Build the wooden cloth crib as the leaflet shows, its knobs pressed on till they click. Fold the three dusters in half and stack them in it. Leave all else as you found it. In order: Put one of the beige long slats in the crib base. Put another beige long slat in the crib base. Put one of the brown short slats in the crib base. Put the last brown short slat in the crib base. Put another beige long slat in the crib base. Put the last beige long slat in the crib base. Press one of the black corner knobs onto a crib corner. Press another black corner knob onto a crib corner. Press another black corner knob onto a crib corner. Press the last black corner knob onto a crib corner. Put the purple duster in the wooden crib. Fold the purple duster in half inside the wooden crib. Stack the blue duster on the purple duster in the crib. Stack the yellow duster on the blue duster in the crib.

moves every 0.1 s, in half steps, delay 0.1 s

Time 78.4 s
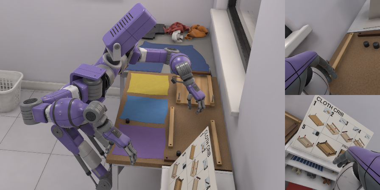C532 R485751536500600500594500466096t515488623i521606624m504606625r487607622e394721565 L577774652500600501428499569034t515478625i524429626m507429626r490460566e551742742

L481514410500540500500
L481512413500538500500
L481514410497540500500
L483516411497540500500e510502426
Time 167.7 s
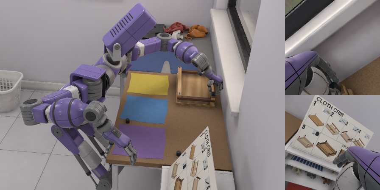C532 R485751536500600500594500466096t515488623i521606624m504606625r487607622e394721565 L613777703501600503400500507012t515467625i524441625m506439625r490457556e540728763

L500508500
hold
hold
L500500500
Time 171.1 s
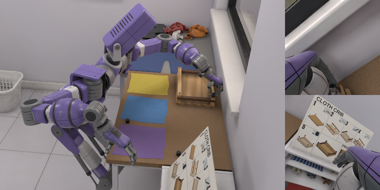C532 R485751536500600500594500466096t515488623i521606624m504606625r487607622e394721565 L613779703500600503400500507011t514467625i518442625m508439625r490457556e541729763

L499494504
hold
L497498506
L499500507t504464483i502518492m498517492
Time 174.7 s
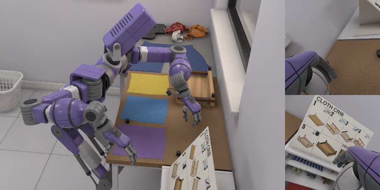C532 R485751536500600500594500466096t515488623i521606624m504606625r487607622e394721565 L569779631500600500427500568033t515477624i524429625m506429625r490460566e558731726

L447514396499524499500e502512405
L451520398500522500500e497514405
L454526401499518501500e490516407
L464532413499512501500
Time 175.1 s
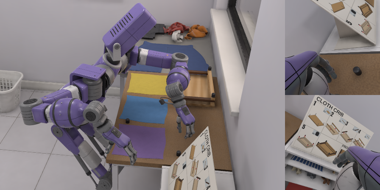C532 R485751536500600500594500466096t515488623i521606624m504606625r487607622e394721565 L559783610500600501439499579033t515477624i524429625m506429625r490460566e558733707

L474532428499508499500
L482528447499506499500
L488520463
L494510480
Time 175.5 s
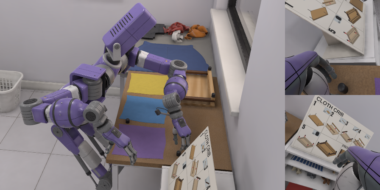C532 R485751536500600500594500466096t515488623i521606624m504606625r487607622e394721565 L554789597500600500444500583033t515477624i524429625m506429625r490460566e555737692

hold
hold
hold
hold
L500504500
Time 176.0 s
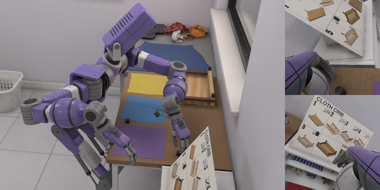C532 R485751536500600500594500466096t515488623i521606624m504606625r487607622e394721565 L553789595500600500444500583033t515477624i524429625m506429625r490460566e554738690

L500510500
L500516500
L500520500
L500524500
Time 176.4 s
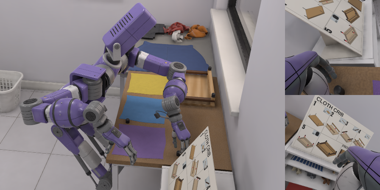C532 R485751536500600500594500466096t515488623i521606624m504606625r487607622e394721565 L553792595500600500444500583033t515477624i524429625m506429625r490460566e554739690

L500524500
L501518501
L501514501e501500501
hold
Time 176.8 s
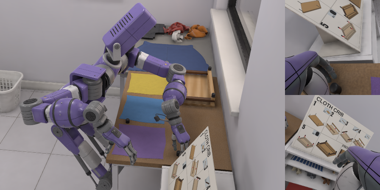C532 R485751536500600500594500466096t515488623i521606624m504606625r487607622e394721565 L553796595500600500444500583033t515477624i524429625m506429625r490460566e554742690

L500502500
hold
Lt500498500i500502500m500503500
Lt500496500i500505500m500505500
hold
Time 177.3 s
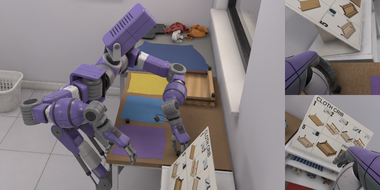C532 R485751536500600500594500466096t515488623i521606624m504606625r487607622e394721565 L553797595500600500444500583032t515476624i524429625m506430625r490460566e554741690

Lt500496500i500505500m500505500
Lt500497500i500505500m500505500
Lt500497500i500505500m500505500
Lt500497500i500505500m500505500
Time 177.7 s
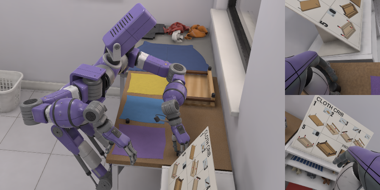C532 R485751536500600500594500466096t515488623i521606624m504606625r487607622e394721565 L553797595500600500444500583021t515472624i524436625m506436625r490460566e554741690

Lt500496500i500505500m500505500
Lt500501500i500505500m500501500
Li500505500
Lt500496499i500501499m500503499
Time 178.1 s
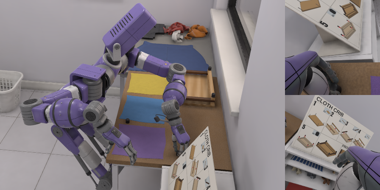C532 R485751536500600500594500466096t515488623i521606624m504606625r487607622e394721565 L553796595500600500444500583017t515472625i524441626m506439626r490460566e554741690

Lt501488497i499503499m500506498r500500498
Lt501486497m500506498r500500497
Lt501486496i499505498m500506497
Lm500507497r500500497
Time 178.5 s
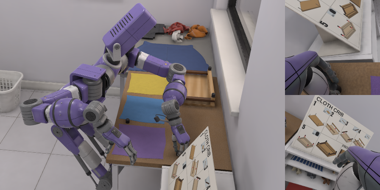C532 R485751536500600500594500466096t515488623i521606624m504606625r487607622e394721565 L553796595500600500444500583014t515470624i524441626m506440626r490459563e554741690

Li499506498r500500497
Lm499508497
Lt501487496r500500497
hold
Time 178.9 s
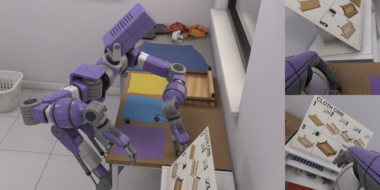C532 R485751536500600500594500466096t515488623i521606624m504606625r487607622e394721565 L553796595500600500444500583013t515469624i524442625m506440625r490459560e554741690

hold
L501486501r500499498
L503468506501498501500
L506448511500496503500
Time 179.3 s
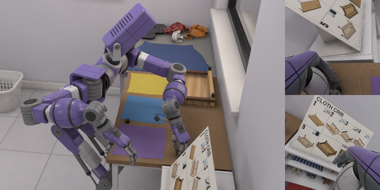C532 R485751536500600500594500466096t515488623i521606624m504606625r487607622e394721565 L553795595500600500444500583013t515469624i524442625m506440626r490459558e554741690

L510440521499494501500r500499499
L521446548500490500500
L530458576501484501500e517472563
L536470595501480501500t501486496m500509496r500499499e516476582
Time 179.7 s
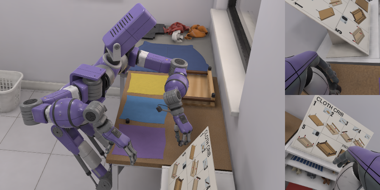C532 R485751536500600500594500466096t515488623i521606624m504606625r487607622e394721565 L556784602500600500439500579013t515469624i524442625m506440626r490458557e556736695

L539476601500480500500t501484495i498507497e512482595
L540480608500480500500t501483495i498508497m500510495e505490599
L540480608500480500500e499484599
L539482607503480500500
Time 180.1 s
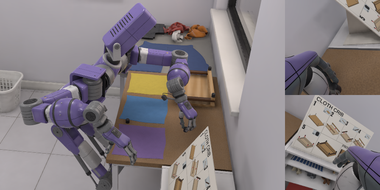C532 R485751536500600500594500466096t515488623i521606624m504606625r487607622e394721565 L564779623500600499428500570013t515469624i523442625m506440625r490457556e559732714

L540482608503478500500
L540480605501478501500
L540480605501480501500
L538482605500480500500e468484591
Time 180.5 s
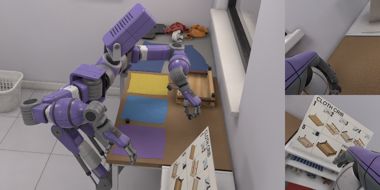C532 R485751536500600500594500466096t515488623i521606624m504606625r487607622e394721565 L572775645499600500419499558013t515469624i523442625m506440625r490457556e556730733

L535484608500480500500
L529488611500480500500
L525490610501480501500
L521492611503480500500
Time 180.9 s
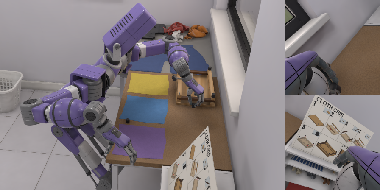C532 R485751536500600500594500466096t515488623i521606624m504606625r487607622e394721565 L579772668500600499411500546013t515469624i523442625m506440625r490457556e548727752

L516494613503480500500
L515496617500480500500e428488578
L512496614500482500500
L514496616500482500500
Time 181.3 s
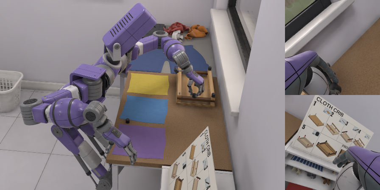C532 R485751536500600500594500466096t515488623i521606624m504606625r487607622e394721565 L582771691500600499406500533013t515469624i523442625m506440625r490457556e535726769

L512498614501482501500
L512496614501480501500
L511498616501480501500
L507500614501482499500
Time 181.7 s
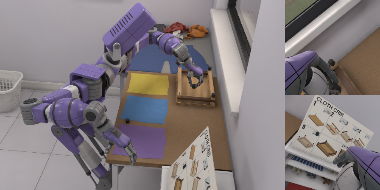C532 R485751536500600500594500466096t515488623i521606624m504606625r487607622e394721565 L585770714499600500402499521013t515469624i523442625m506440625r490457556e519725781

L502500616501482499500
L495502612500486500500e426498528
L490504612500492500500e421502524
L483506614500494500500
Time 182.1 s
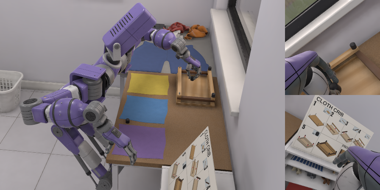C532 R485751536500600500594500466096t515488623i521606624m504606625r487607622e394721565 L585770737499600500400499510013t515469624i523442625m506440625r490457556e504723787

L478508612
L477510611501496501500
L477510614500494500500e432498507
L475510615500494500500e438502504
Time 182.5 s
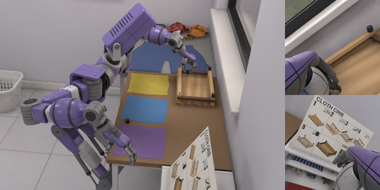C532 R485751536500600500594500466096t515488623i521606624m504606625r487607622e394721565 L580772761499600500400499507013t515469624i523442625m506440625r490457556e489722790

L475510609500494500500e452504501
L478508595
L482506580503496500500
L486504561
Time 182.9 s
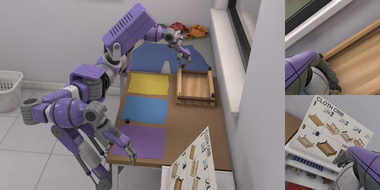C532 R485751536500600500594500466096t515488623i521606624m504606625r487607622e394721565 L576774782499600500400499503013t515469624i523442625m506440625r490457556e478723791

L491504544500498500500
L496502524
hold
hold
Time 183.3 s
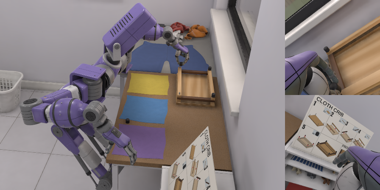C532 R485751536500600500594500466096t515488623i521606624m504606625r487607622e394721565 L574774790500600500400500502013t515469624i523442625m506440625r490457556e476723791

hold
L497500500t500482494i499507497
L496502502
L493504504
L494506506
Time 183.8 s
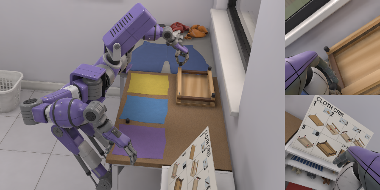C532 R485751536500600500594500466096t515488623i521606624m504606625r487607622e394721565 L573774790500600500400500502013t515469624i524442625m506440625r490457556e475723791

L496504504
L497504503
hold
L500504500
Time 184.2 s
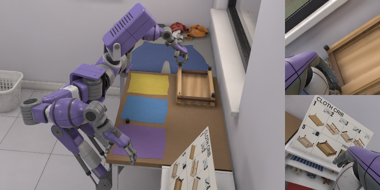C532 R485751536500600500594500466096t515488623i521606624m504606625r487607622e394721565 L573775791500600500400500502013t514469624i524442625m506440625r490457556e475723791

L500504500
L500506500
L500506500
L500508500
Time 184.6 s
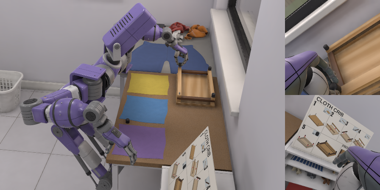C532 R485751536500600500594500466096t515488623i521606624m504606625r487607622e394721565 L573776791500600500400500502013t514469624i524442625m506440625r490457556e475723791

L500508500
L500508500
L500508500
L500508500
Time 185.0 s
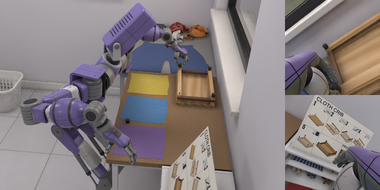C532 R485751536500600500594500466096t515488623i521606624m504606625r487607622e394721565 L573778791500600500400500502013t514469624i524442625m506440625r490457556e475723791

hold
hold
hold
Lt503478492i499508497m499513493
Lt505465484i497515494m499519489r500500501
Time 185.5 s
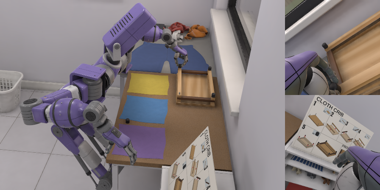C532 R485751536500600500594500466096t515488623i521606624m504606625r487607622e394721565 L573779791500600500400500502013t514469624i524442625m506440625r490457556e475723791

Lt506458478i496519492m498523487
L500502500t505458477
Li497520491
L500504500t500466483i499519492m500520489r500500499
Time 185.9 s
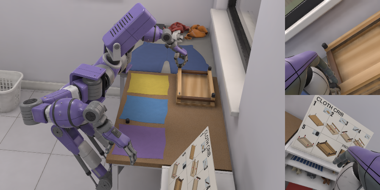C532 R485751536500600500594500466096t515488623i521606624m504606625r487607622e394721565 L572779790500600500400500502010t518467624i521442625m505441625r490457557e475723791

L500506500t499469486i499517493m499519489
L500512500t500465483i497517493m498521488
L501514499t502461479i496516492m498523486e500508500
L500518500t503458477i496518491m498524486
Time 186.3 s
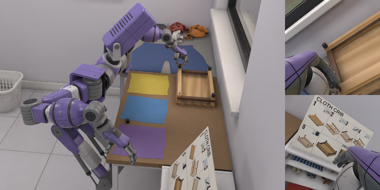C532 R485751536500600500594500466096t515488623i521606624m504606625r487607622e394721565 L573779791500600500400500502011t516468624i524444625m506440625r490457556e475723791

L500522500t504458477
L500526500i496516493
L500528503t507457476i500520490m499522488
L499532504
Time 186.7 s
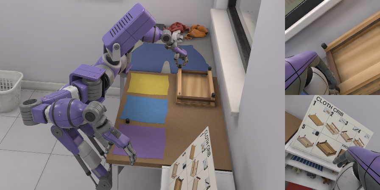C532 R485751535500600500594500466096t515488623i521606624m504606625r487607622e394721565 L573780790501600500400501502011t513469624i519444624m506441625r490457556e475724791

hold
L497532506
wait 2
L497524506
L497518506
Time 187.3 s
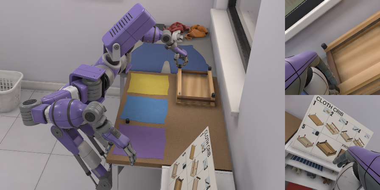C532 R485752535500600500594500466096t515488623i521606624m504606625r487607622e394721565 L573780790501600500400501502011t513470624i519445623m506441624r490457556e475724791

L497512506
L497504506
L499500504
L500496506
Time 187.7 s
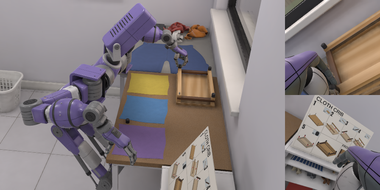C532 R485751535500600500594500466096t515488623i521606624m504606625r487607622e394721565 L573780790500600500400500502011t513469624i519445623m506441625r490457556e475723791

L499492504
L499490504
hold
hold
L499492504
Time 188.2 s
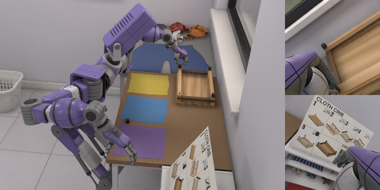C532 R485751536500600500594500466096t515488623i521606624m504606625r487607622e394721565 L573779790499600500400499502011t514469624i519444624m506441625r490457556e475723791

hold
L499496504
L499498504t503476492i501511496m499512495
Lt500499500i500500501m500501500
Lt500501500i500499500m500499500
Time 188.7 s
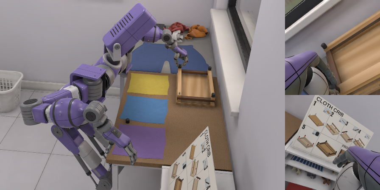C532 R485751536500600500594500466096t515488623i521606624m504606625r487607622e394721565 L573779790500600500400500502012t514469624i520444624m506440625r490457556e475723791

Lt500501500i499499500m501499500
Lt500501499i499498499m500498499
Lt500502499i499498499m500498499
Lt501507499i500489500m500491499r500502504
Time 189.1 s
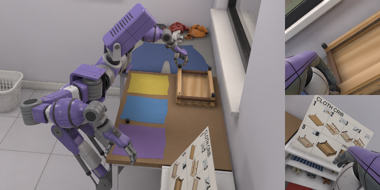C532 R485751536500600500594500466096t515488623i521606624m504606625r487607622e394721565 L573779790500600500400500502017t514472624i519441624m506438625r490457556e475723791

Lt501506500i501486500r500501505
Lt501504501i504488501m500494500r500501505
Li503496501r500501506
Li503501501r500501505
